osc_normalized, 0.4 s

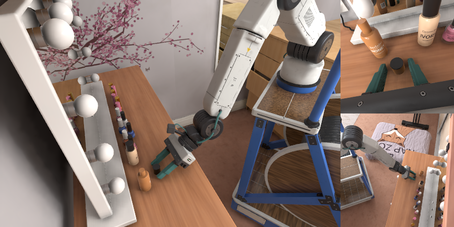R 509 694 15, 43 71 -56, 85 -52 0, 46. Camera 196 1008 601, 48 -62 -63, -82 -57 -6

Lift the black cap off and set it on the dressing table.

[-0.017, -0.032, 0.114, 0.000, 0.000, 0.000, 0.17]
